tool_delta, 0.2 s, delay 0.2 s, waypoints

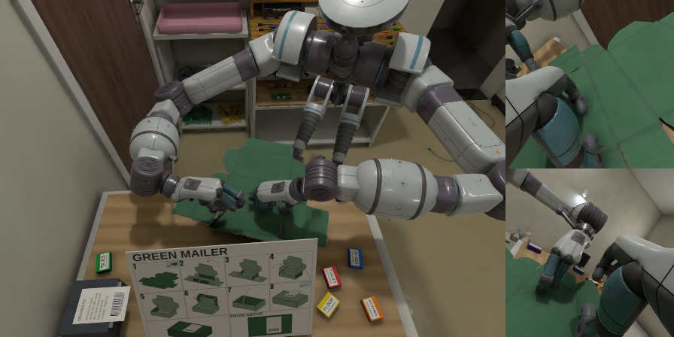R -55 728 410, 59 79 -17, 76 -62 -21, 27, tips 24 26 133, 25 91 135, 8 55 93. L 64 807 458, 0 100 1, 98 0 -20, 22, tips 24 -28 131, 26 -87 132, 8 -54 91. Base. Camera 818, 1 79 61, 100 -1 0

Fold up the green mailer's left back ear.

R514497471500501500501t500499500i500499500m500500500 L499502511499500500505t500503502i499496503m500500499 B499501499
